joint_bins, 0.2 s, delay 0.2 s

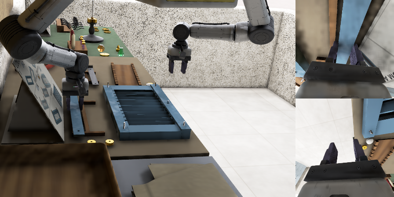R joints 8 46 -45 114 38 -85 66, 333 -265 920, 0 0 -100, 32 95 0, 46. L joints 16 44 -68 102 33 -69 41, 300 228 827, 0 0 -100, 31 95 0, 35. Torso joints 557. Base. Camera -997 763 1412, 78 -52 -36, -52 -85 9

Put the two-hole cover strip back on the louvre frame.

128 128 128 128 128 128 128 124 133 135 127 145 132 118 135 1 128 128 128 128
